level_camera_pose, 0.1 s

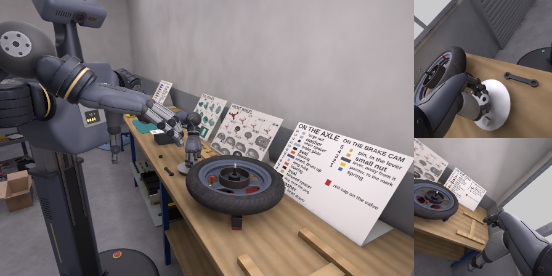R -108 156 382, 25 97 7, 93 -26 27, 96, tips 15 -11 124, 21 103 125, 4 105 126, -13 105 122, -28 103 103. L -74 481 975, 0 100 0, 1 0 100, 19, tips 16 -31 124, 25 -65 125, 5 -65 125, -9 -40 59, -21 -40 53. Base. Camera 523, 1 34 94, 100 -2 0
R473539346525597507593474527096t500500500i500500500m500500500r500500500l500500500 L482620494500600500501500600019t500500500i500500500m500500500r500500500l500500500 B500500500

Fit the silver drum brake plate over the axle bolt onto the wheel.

R473539345i500502500m501500500r500501500 L482616494500600500501500600004t503472488i498514495m500516493l500500499
